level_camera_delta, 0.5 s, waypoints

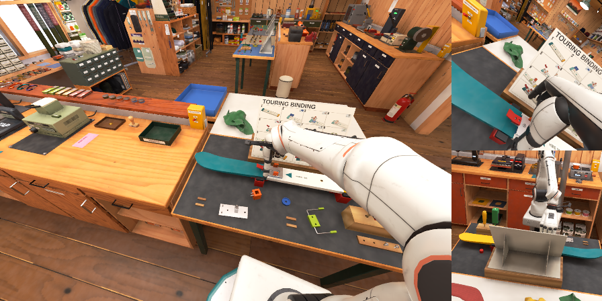R 191 567 501, 0 100 0, 22 0 97, 88, tips 23 -7 177, 21 142 178, 9 62 105, -14 57 93, -30 56 85. Base. Camera 700, 0 70 71, 100 0 0

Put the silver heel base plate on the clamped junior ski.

R500500500500501500508t498495499i501502500m500500500r500500500l501500500 B500500500
